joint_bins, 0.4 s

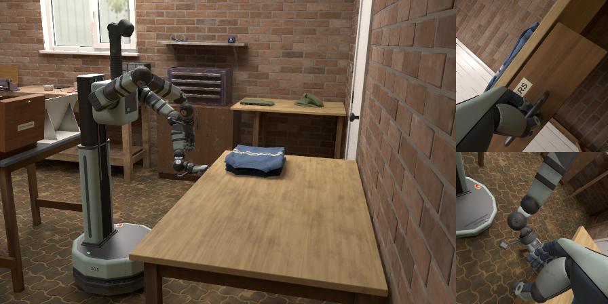R joints 122 18 43 95 37 -29 -99, 486 -114 894, 1 -40 -92, 0 92 -40, 38, tips 13 14 105, 18 65 106, 3 65 106, -11 65 102. L joints 64 -5 34 56 -20 72 -54, 596 -10 697, 70 0 -72, -72 2 -70, 0, tips 12 -38 103, 18 -41 105, 4 -38 102, -9 -35 100. Torso joints 705. Base. Camera 1155 -2104 1438, -21 94 -26, 97 22 2

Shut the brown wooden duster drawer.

128 128 128 128 128 128 128 120 128 128 128 128 128 128 128 128 128 128 128 128 129 129 128 131 128 129 128 1 124 151 141 130 114 135 129 124 130 128 128 128 128 128 128 128
